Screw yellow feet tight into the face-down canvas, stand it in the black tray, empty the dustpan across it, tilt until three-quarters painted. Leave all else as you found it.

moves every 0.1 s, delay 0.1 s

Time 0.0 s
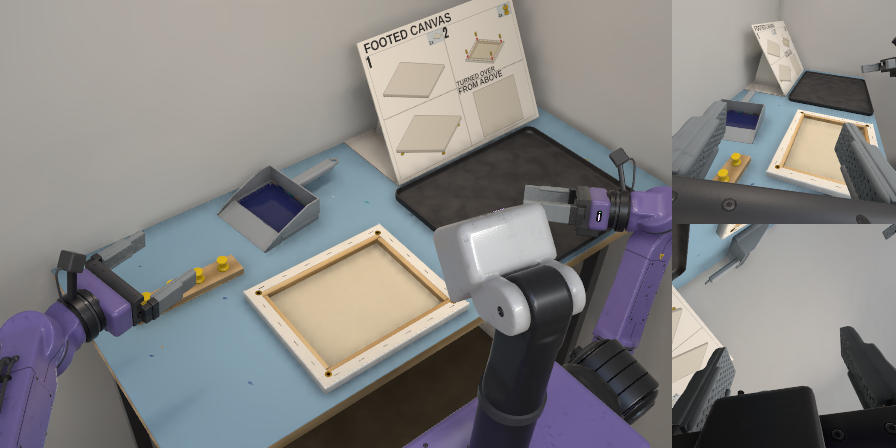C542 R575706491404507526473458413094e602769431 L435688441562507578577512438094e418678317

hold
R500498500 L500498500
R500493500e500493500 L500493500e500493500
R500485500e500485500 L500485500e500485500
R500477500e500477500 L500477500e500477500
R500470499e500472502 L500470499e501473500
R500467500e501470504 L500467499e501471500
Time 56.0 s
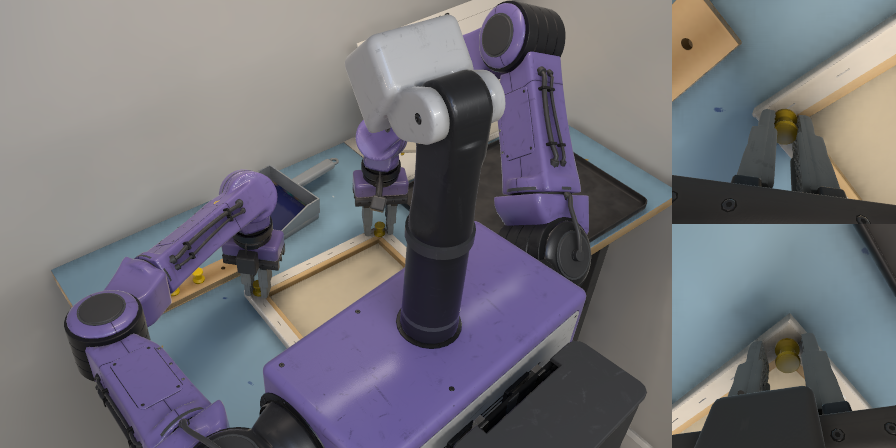C542 R516743512500600500596500527031e561625479 L461743474500600500598500480018e425680399

R500500500500447500500
R500500500500467500500e516510506
hold
hold
hold
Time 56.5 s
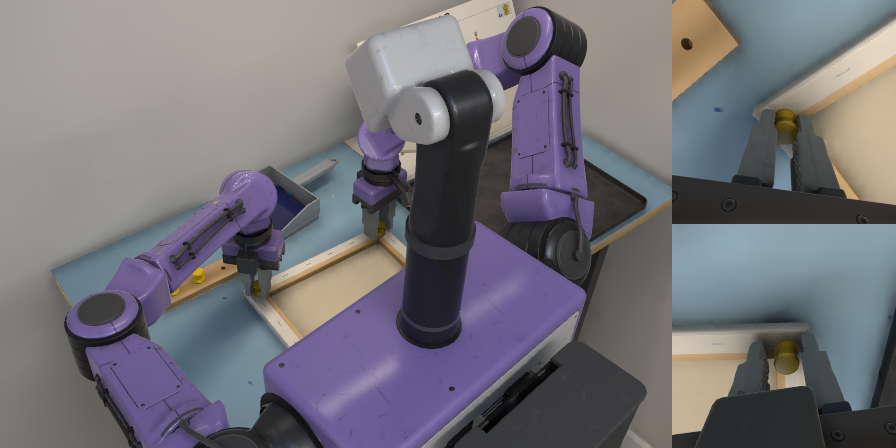C542 R516743512500600500573500569031e568629482 L461743474500600500598500480018e425680399

R500500500500501500469
hold
hold
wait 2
R499500499500513500500
R499500499500534500500
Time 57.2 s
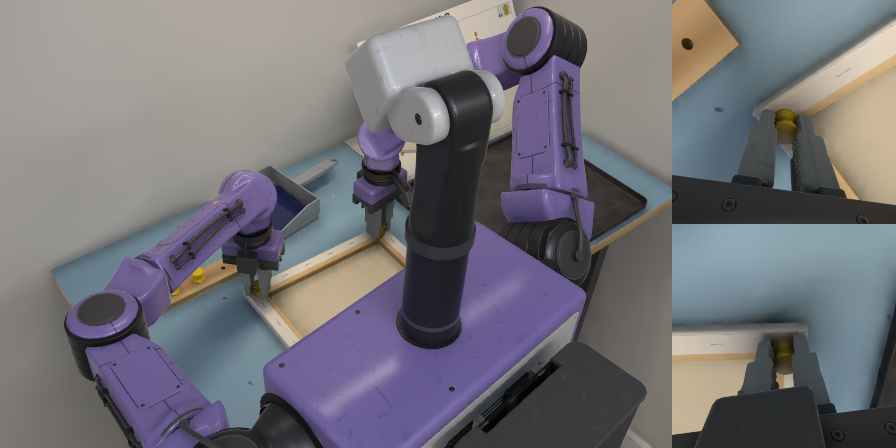C542 R516743512500600500573500568018e567629482 L461743474500600500598500480018e425680399

R499500499500553500500e476486490
R499500499500563500500
R499500499500566500500
R499500499500568500500e468487486
R499500499500568500500
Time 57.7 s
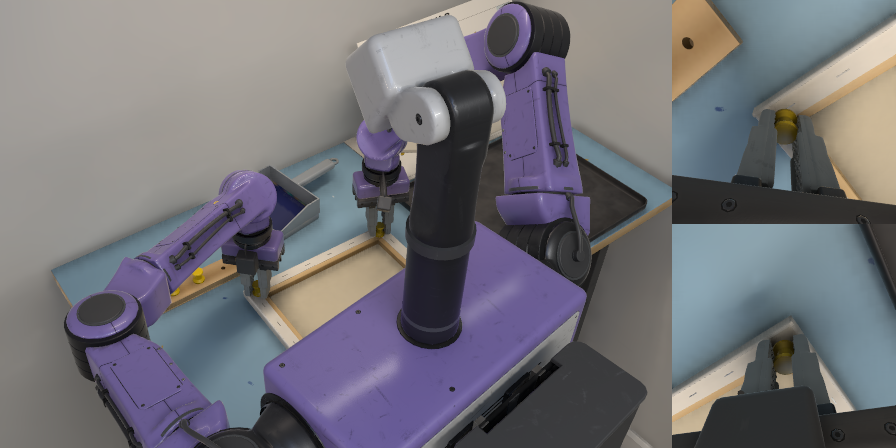C542 R516743512500600500600500500018e556623477 L461743474500600500598500480018e425680398

R498500499500569500500
R498500500500569500500e470493485
R498500500501569500500
R498500501501556500500
R499500501501535500500
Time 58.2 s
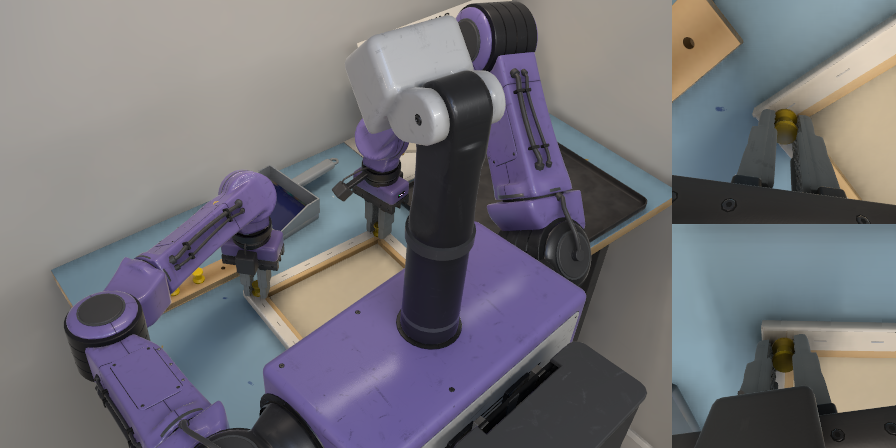C542 R516743512501600500558499418019e544620471 L461743474500600500598500480018e425680399

hold
hold
hold
hold
R499500501500501500520 L501500500500501500520
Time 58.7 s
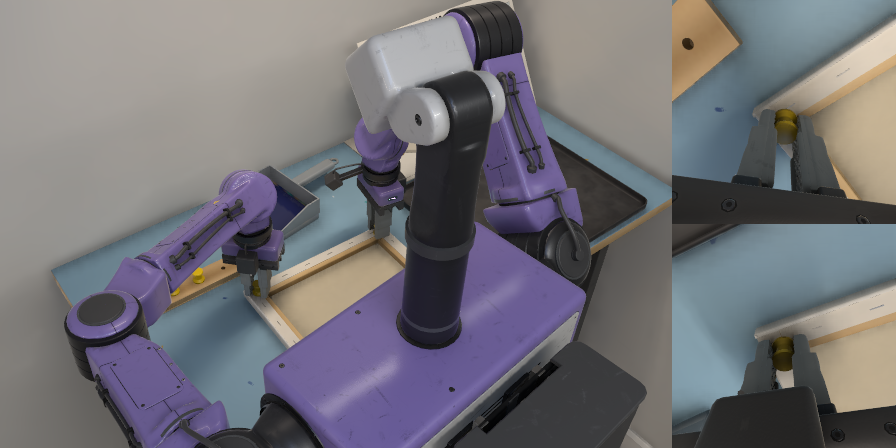C542 R516743512501600500540500408018e542620470 L461743474500600500598500480018e425680399

hold
hold
hold
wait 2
R500497499500498500500 L500498500500498500500
R500488499500491500500 L500492500500490500500
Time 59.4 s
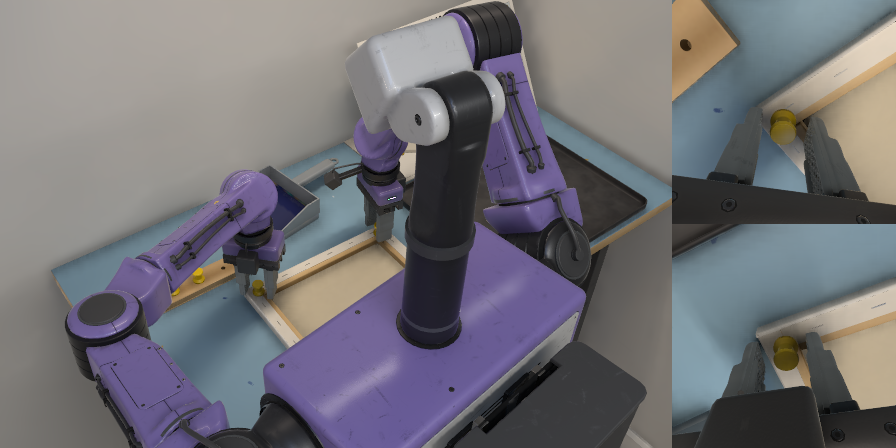C542 R516743512501600500540500408038e542620471 L461743474500600500598500480038e425680399

R498476499500480500500 L499483499500480500500
R489465496500465501500e523485492 L498471498500465500500e496479499
R477462491500454500500e523487493 L493465495500455500500e493473496
R460471485500447500500 L482468489500448500500e485472487
R447484481500445500500 L470477482500446500500e478472479
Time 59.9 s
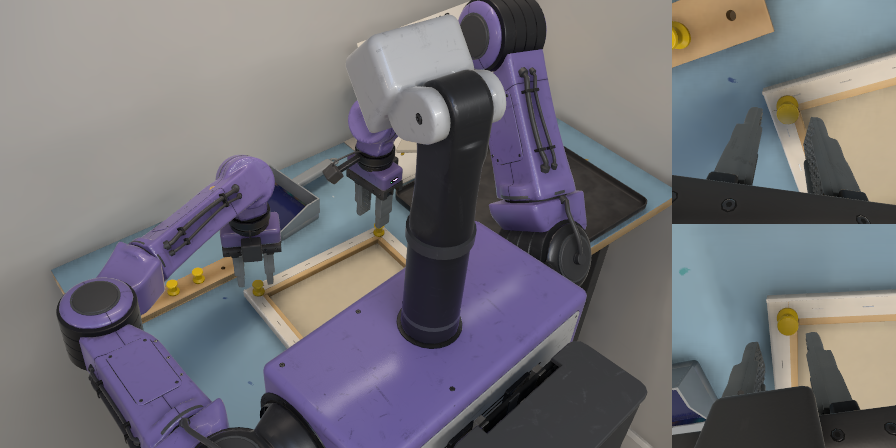C542 R510731510500600500578500437038e549615468 L459732473500600500596500527038e423672397

R438493479500445500500 L460487477500444500500e474476473
R435497477500444500500 L456493474499444499500e473479468
R436497477500444500500 L455495473499444499500e475482468
R437497476500444500500 L455496472499445500500e477481466
R437497476500445500500 L456496472499445500500e480482467
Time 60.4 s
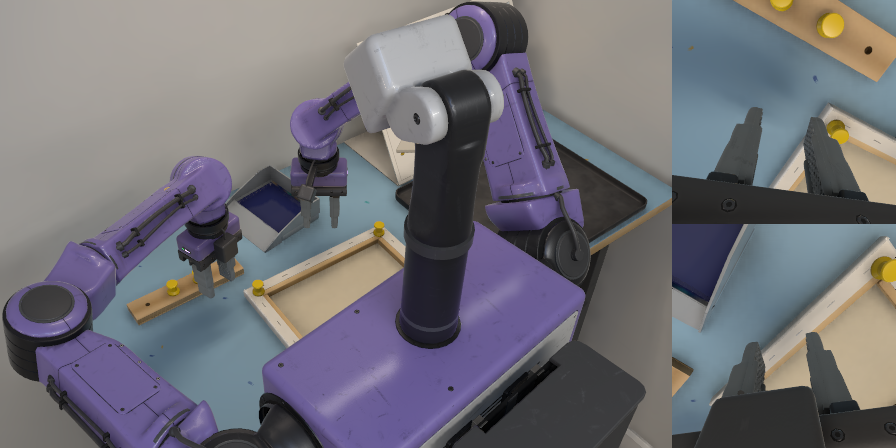C542 R484729501501600501599499513038e542621472 L442728463500600501548499588038e412663385

R436497476499445501500 L455496472499445500500e482483467
R436497476499445501500 L455496473499444500500e484484466
R436497477499445501500 L455496473499444500500e487485469
R436497477500445501500 L456496473499445500500e489485468
R437499477500444501500 L456496473500445500500e490486468
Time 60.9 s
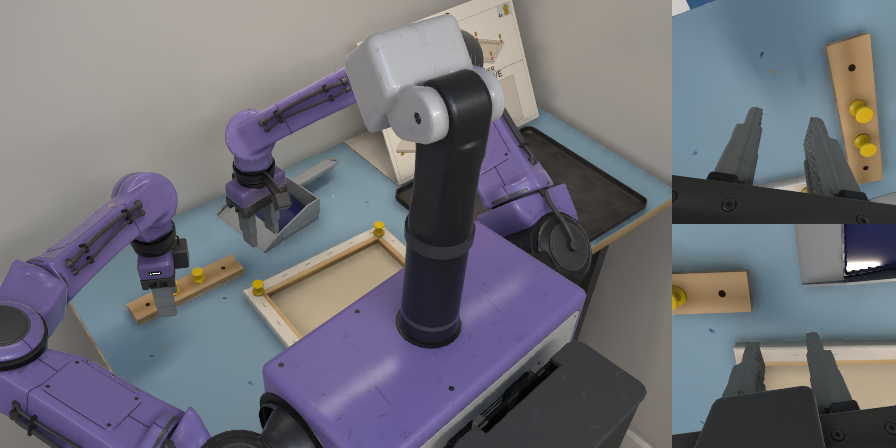C542 R457728492500600500560500580038e529633475 L423727452500600500471500596038e405656371

R439503477500444501500 L456496472500445500500e492486470
R444509479500446501500 L456496473500445500500e493488471
R455514483500454501500 L458496475499445500500e495490473
R468516488500465501500 L463496478499447500500
R482512494501479501500 L471497482499454500500
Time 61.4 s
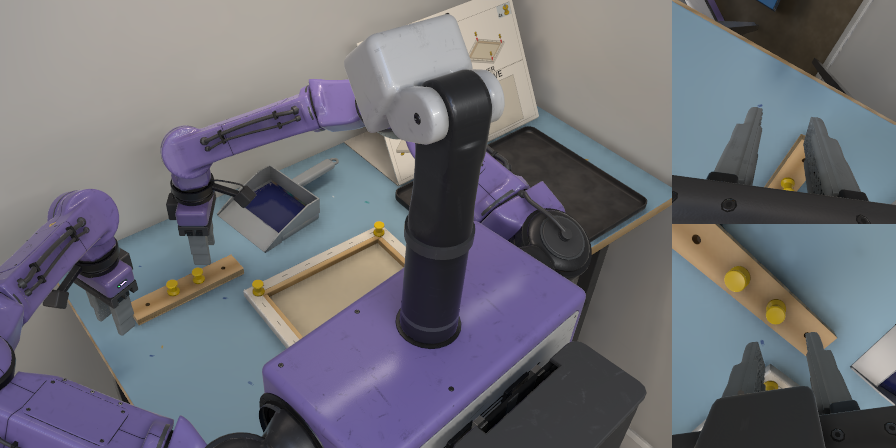C542 R436731484500600500492501600038e514648473 L405725441500600500411500547038e402651359

L480497487499465500500
L489498492500479500500
hold
L498500499
hold
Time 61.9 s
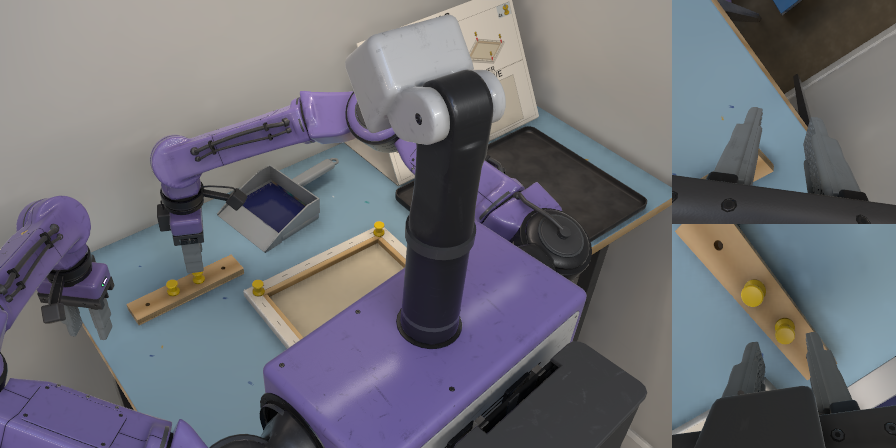C542 R434732483499600500484499599038e513650472 L400725438500600500401500516038e402649356

hold
hold
hold
R501511500
R501522501499500499500
R501530501
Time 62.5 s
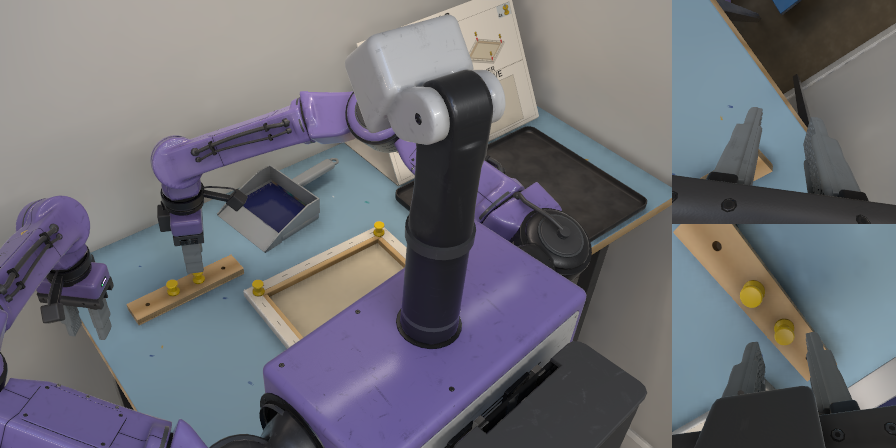C542 R434735483500600500484500599038e512651472 L400725438500600500401500516038e402649356

R500529501
R500520500
hold
R501503500
hold
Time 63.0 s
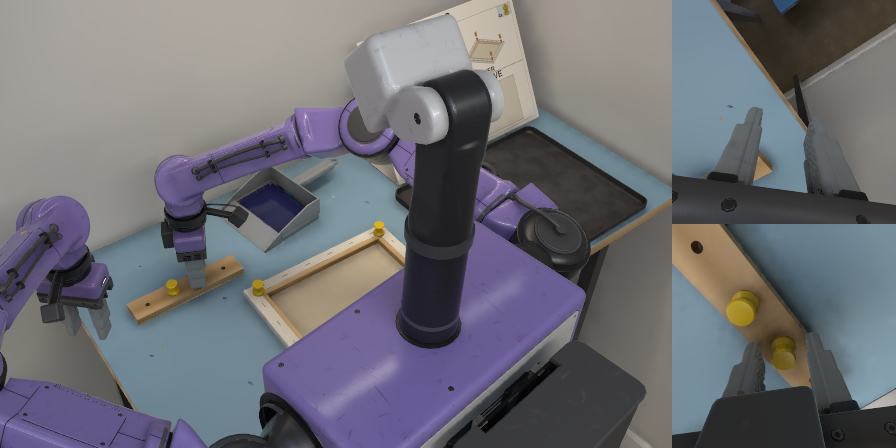C542 R434743483500600500484500599038e510656472 L400725438500600500401500516038e402649356

hold
R500500500
R500500500500500500462
hold
hold
hold
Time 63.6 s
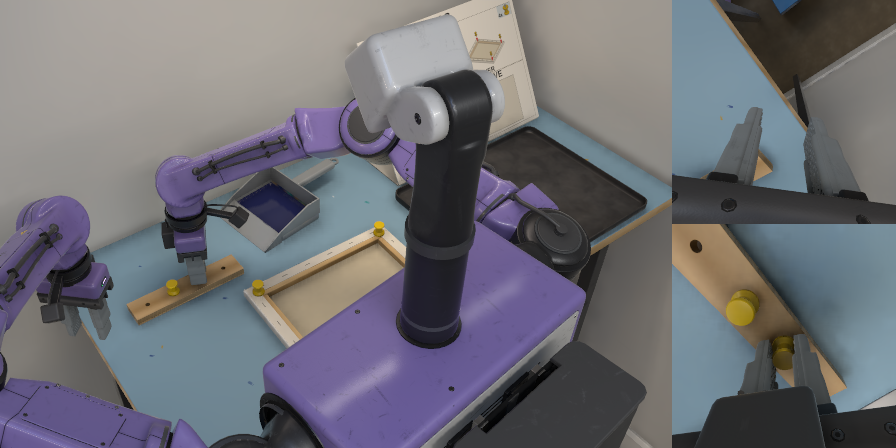C542 R434743484500600500484500599018e510656472 L400725438500600500401500516038e402649356

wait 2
R500497500
R500492500
R500484500
R500476500
R505471500500492500500
R513471500500476500500
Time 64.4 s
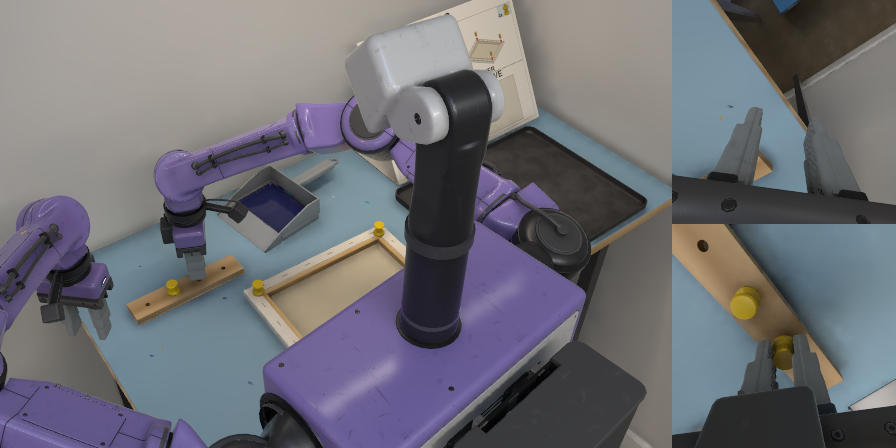C542 R434738484500600500484500599018e512652472 L400725438500600500401500516038e402649356

R523476501500460500500e528483518 L503500503500495500500
R533486501500449500500e535488525 L506500509499486500500
R539494502500444500500e540494528 L512501518499473500500
R542499502500442500500e541499528 L517501528499460500500
R543501502500441499500 L521502535500451501500e516490537
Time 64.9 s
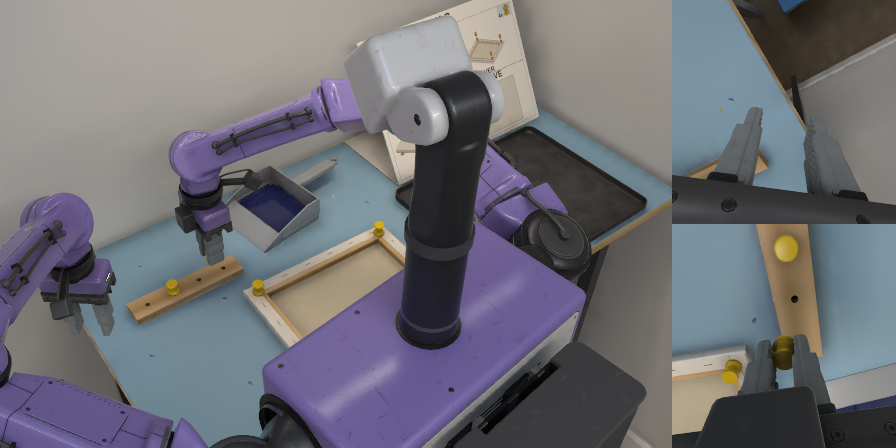C542 R445730484500600500430500572018e526647481 L402725441501600499400501498038e404647362

R543501501500441499500 L524502540500446501500e521490542
R543501501500441499500 L526503542500445501500e525491545
R543501502499441499500 L527503543501444500500e528493546
R543501502499441499500 L527503544501444500500e531495545
R543501502500441499500 L527504544501444500500e533499544
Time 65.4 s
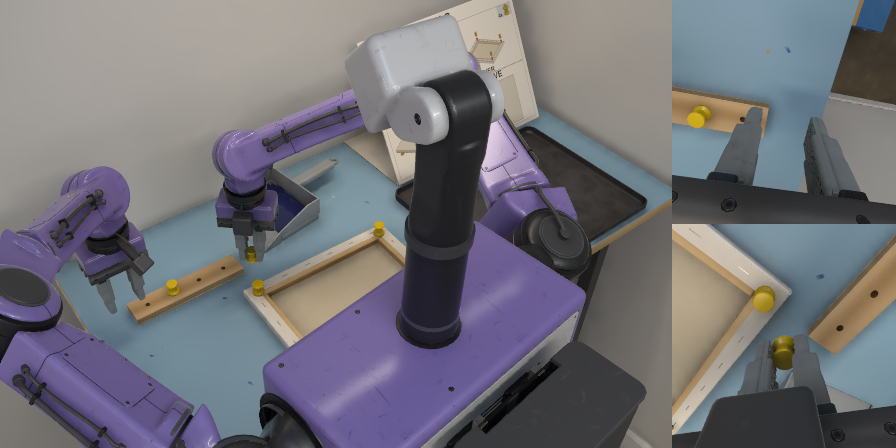C542 R463731484500600500400500495018e544650490 L412726458500600499430500429038e415644380

R542501501500441500500 L525507542501444500500e534503542
R541502501500441500500 L523512537500444500500e533508538
R539501502500441500500 L518515530501448500500e528509531
R535501501500441499500 L514515523501457500500e522510524
R528501501500446499500 L508511514501470501500e514507515
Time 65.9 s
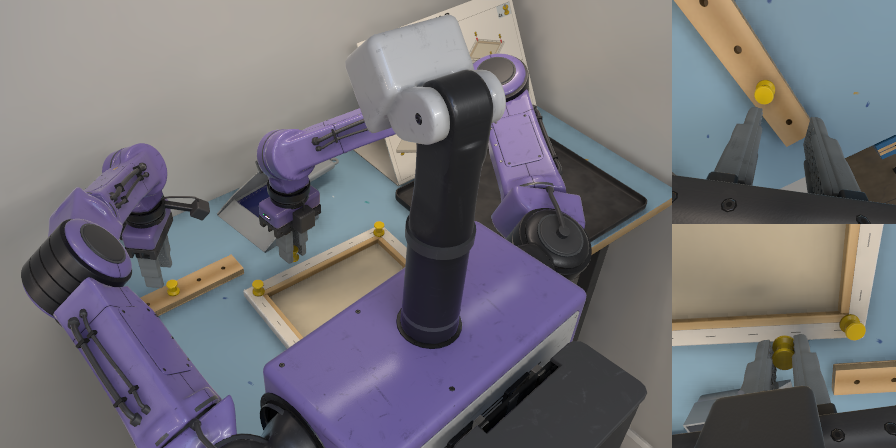C542 R480731485500600500438500422018e562657494 L422730473501600500501500400038e428646396

R521500500500455499500 L504506507
R514500500500469499500 L501502502500493500500
R508500500500483500500
L500500500
R501500500500498500500
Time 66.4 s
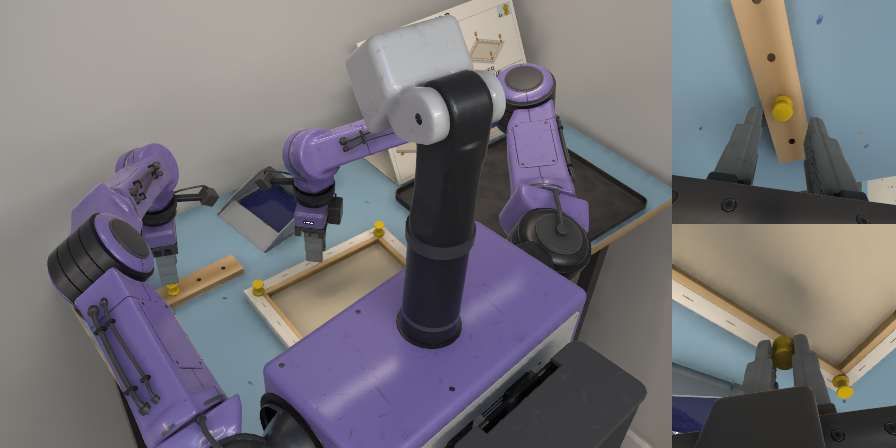C542 R487731485500600501485501401018e569659495 L423732476500600500521500402038e430648398

hold
hold
L499511500
L499523500501500501500
L499531499
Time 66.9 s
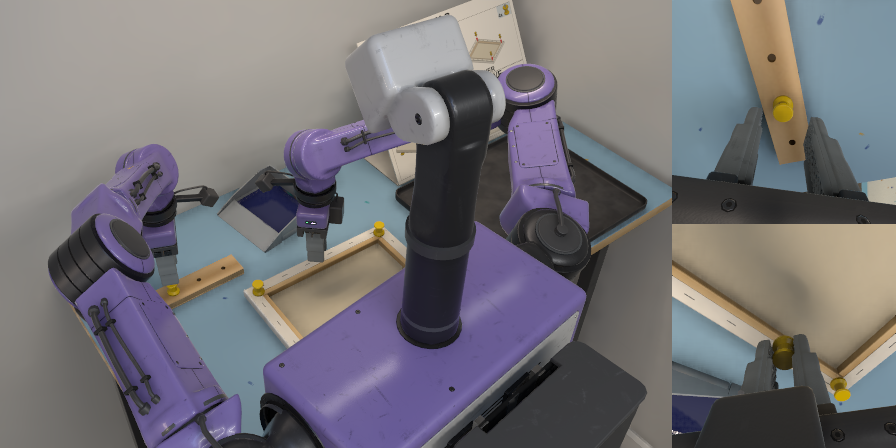C542 R487731485500600501486501401018e569659495 L423735476500600500521500402038e430649398

L499530500
L500521499
hold
hold
L500500500
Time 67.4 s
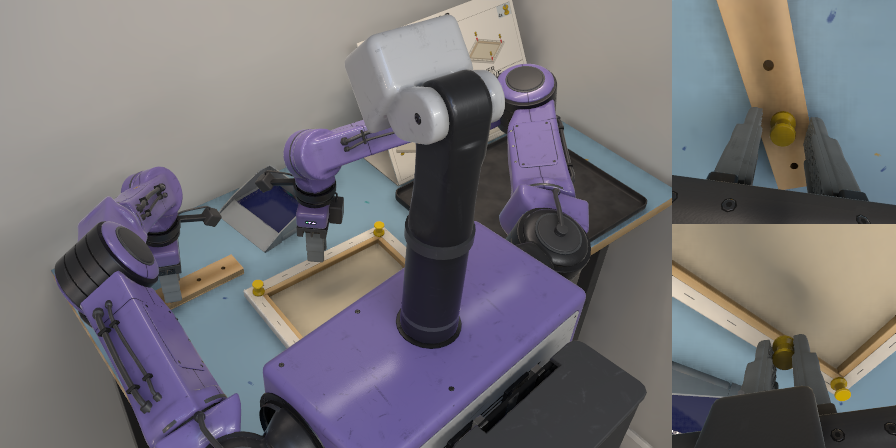C542 R487731485500600500486501401018e569659495 L423743476499600500521501402038e430653400

hold
hold
L500500500500500500462
hold
hold
hold
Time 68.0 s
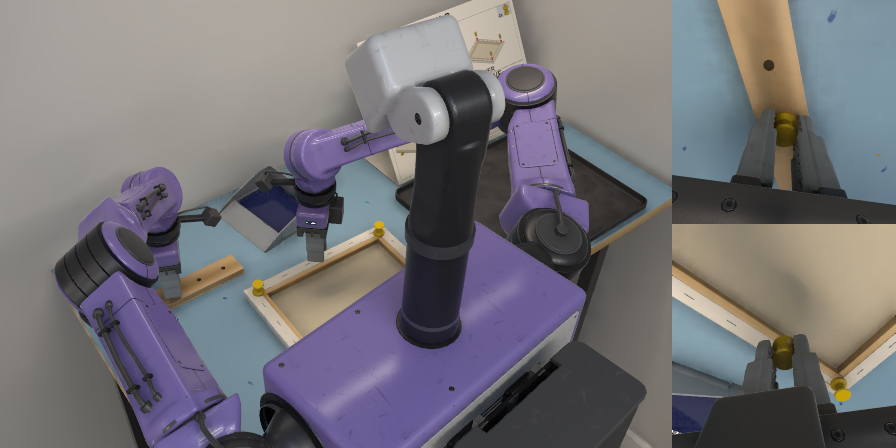C542 R487731485500600500486501401018e569659495 L423743476499600501521501402018e430653400

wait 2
L500492500
L500478500
L500467489500498500500e494475486
L499463470500495500500
L497471448499490500500
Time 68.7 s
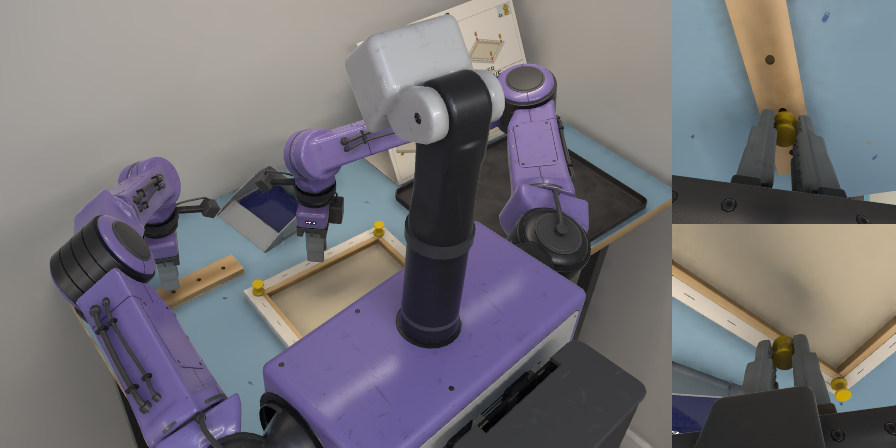C542 R487732485500600500486500401018e569659495 L423735473499600501523501403018e428646396

L495483432499486499500
L495494422499483499500e485455447
L495500418499482499500e488460445
L496502417499481499500e492464445
R500500500 L496502418499481500500e497468447
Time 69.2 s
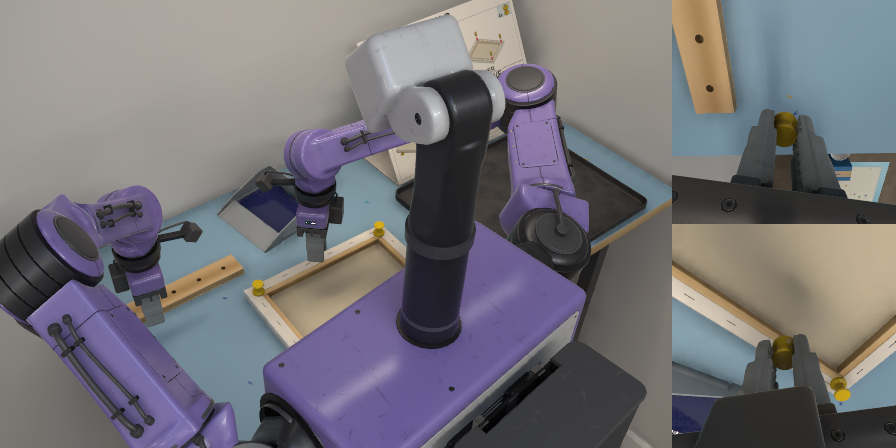C542 R487731485500600500486500401018e569659495 L421731443499600501544502410018e423627374

L497502425499482500500
L498502438499485500500
R493500499500498500500 L499502457499490499500
R479500497500496500500 L499501477499494499500
R460500494500492500500
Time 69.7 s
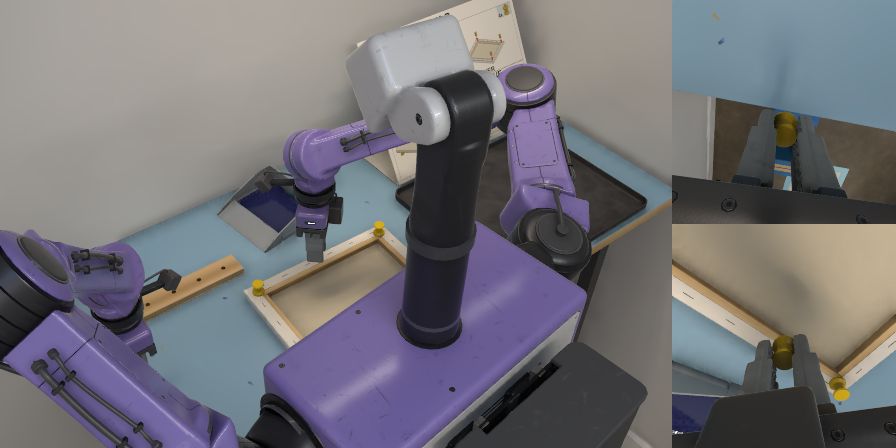C542 R485731485500600500487500401018e566659495 L420731420500600501560501420018e423618359

R442500491500488500500 L499501498499499500500
R430500488500484500500e431504492
R425500487500483501500e428509487
R430500487500484501500e437511484
R442499489500486502500
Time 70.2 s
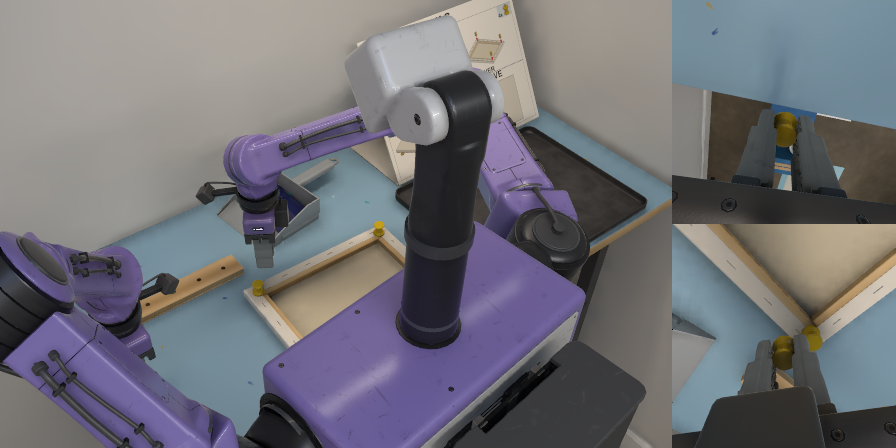C542 R459732481502600500507500400018e540660492 L420732419499600500561500420018e424618359

R460499492500490502500
R479500496
hold
R498500500
hold
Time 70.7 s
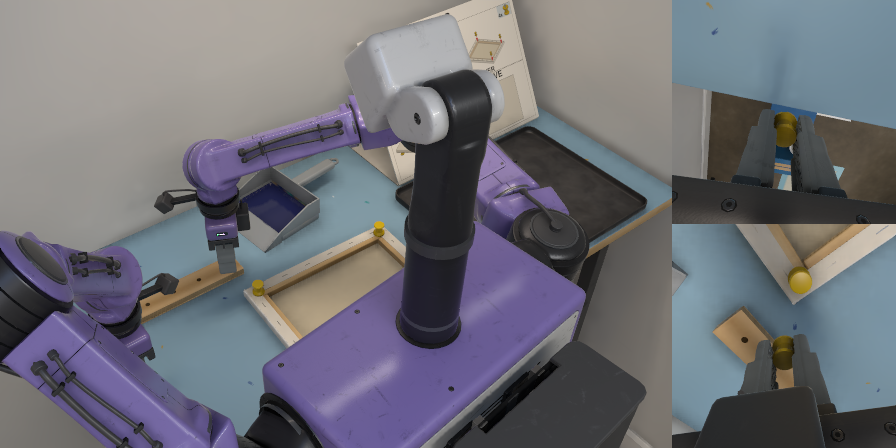C542 R449731479500600500516500401018e531662488 L420732419500600500561500420018e423618359

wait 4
L500500500
hold
hold
B496500501
B486500504
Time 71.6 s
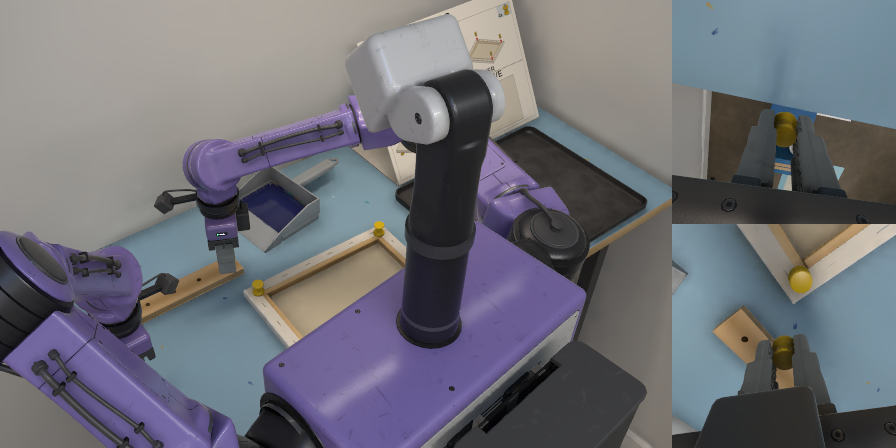C542 R448732479500600500516500401018e531662488 L419732419500600500561500420018e424618359

B470500511
B455499520
B445498527
R502496494 L502498494 B439497528
B438497526
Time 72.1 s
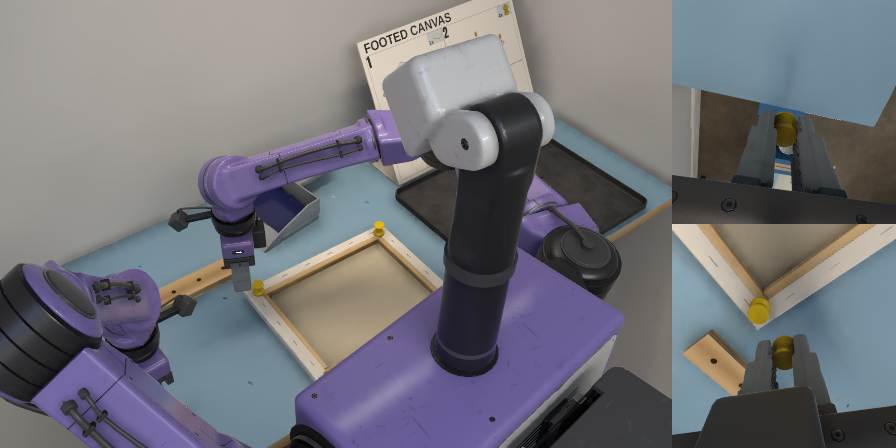C542 R458731462500600500519500402018e541662472 L431732402499600500563500422018e439618339

B443497523
B453498518
R500501503 L499500503 B466498513
B481498506
B494498498
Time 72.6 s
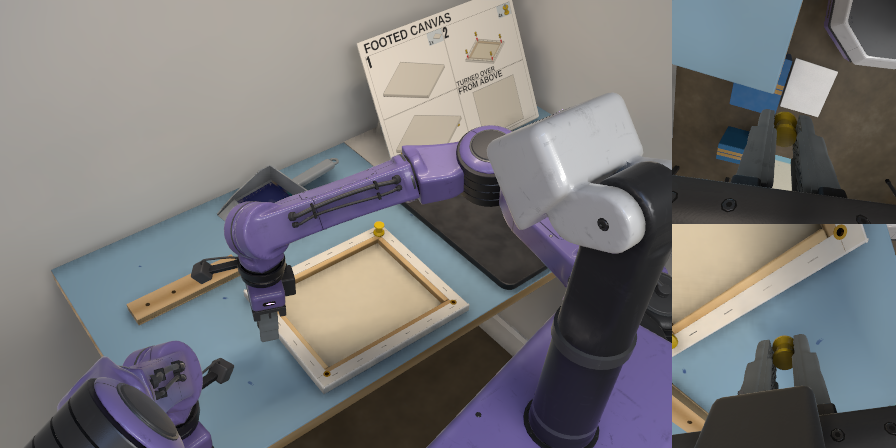C542 R469731439499600500525501403018e550662456 L446731377499600500568501426018e455618318

B499498483
B499498468
R502500501 L502500501 B498498453
R504498500 L504498500 B497498442
B496498432
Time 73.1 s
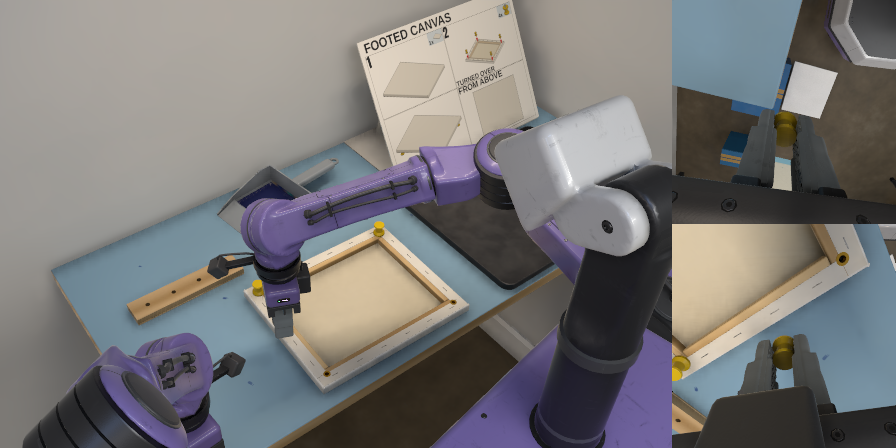C542 R479732447500600500516500401018e564662456 L450732387500600500561500421018e454618329

L501500501 B496499425
B496499420
R501500501 L501500501 B496499419
B495499420
B495499423
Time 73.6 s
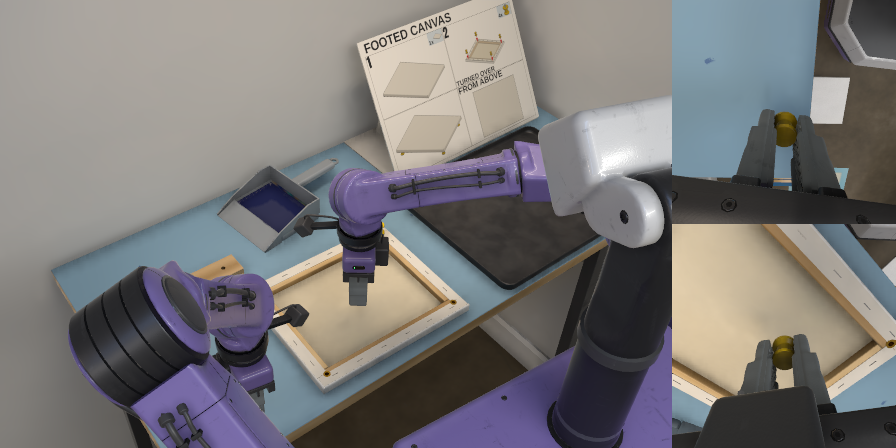C542 R512732462500600500489500401018e597662448 L468732413500600500538500407018e457618356

B495499429
R499500499 B496498438
B497498450
R498500499 L498500500 B498498464
L498500499 B498498479
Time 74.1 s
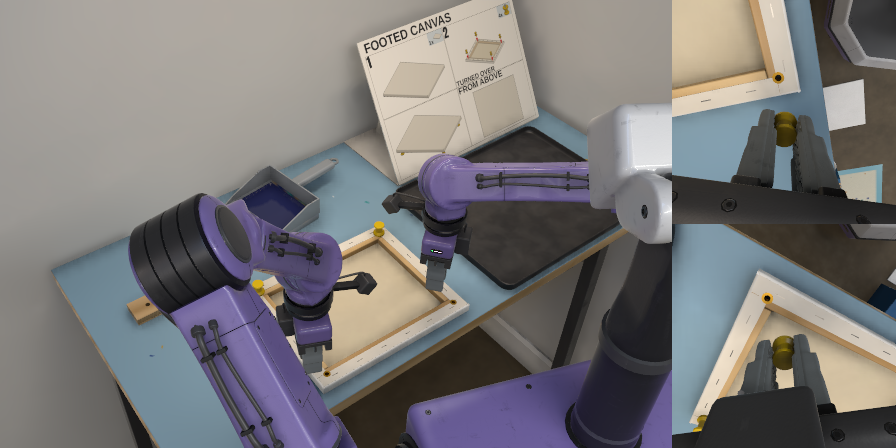C542 R541732468500600500468500405018e619662437 L488732429499600500517500401018e463618375

hold
R497499499 L498500498
hold
hold
hold
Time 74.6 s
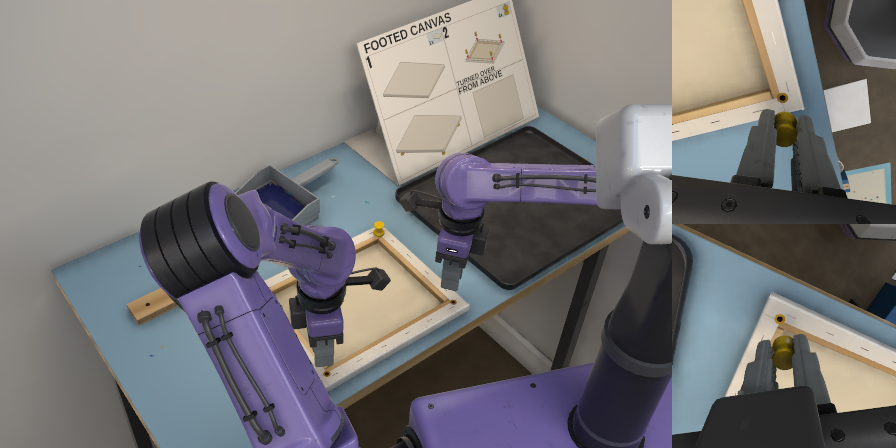C542 R544731468500600500466500406018e620662436 L489732430500600500514500401018e464618375

R501500500
hold
hold
hold
R503508500 L501506501500496500500 B500500500
